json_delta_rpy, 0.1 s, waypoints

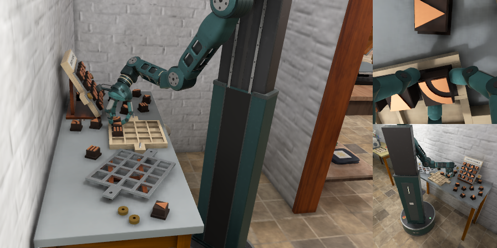R 154 -431 40, 20 1 -98, -98 -9 -20, 40, tips 0 -29 152, 24 14 152, -24 14 152. Base. Camera 1059 562 637, -75 -52 -41, -60 79 9

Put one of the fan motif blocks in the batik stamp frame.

{"arm": {"position": {"x": -2.9, "y": -4.0, "z": 28.3}, "rotation": {"roll": -0.3, "pitch": -0.5, "yaw": 0.0}, "grip": 0.39, "thumb": {"thumb_x": 0.0, "thumb_y": -9.2, "thumb_z": 0.1}, "index": {"index_x": 9.2, "index_y": 5.7, "index_z": 0.1}, "middle": {"middle_x": -9.8, "middle_y": 6.0, "middle_z": 0.1}}, "base": {"forward": 0.3, "left": 0.0, "turn_left": 0.0}}
